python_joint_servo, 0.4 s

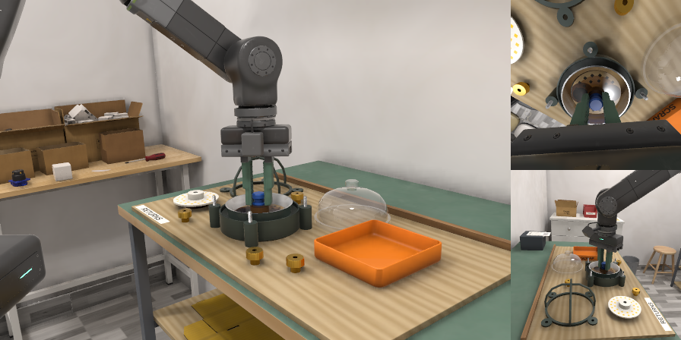R joints -25 43 85 -4 54 -56, 551 146 61, 0 -7 -100, 99 -11 0, 21. Torso joints 414. Camera 615 -608 298, -9 97 -24, 100 8 -5
arm.servo_j([-0.441, 0.751, 1.484, -0.073, 0.939, -0.975])
arm.gripper.move(0.021)
torso.move(0.414)

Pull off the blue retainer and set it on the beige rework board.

arm.servo_j([-0.421, 0.727, 1.488, -0.015, 0.930, -1.029])
arm.gripper.move(0.000)
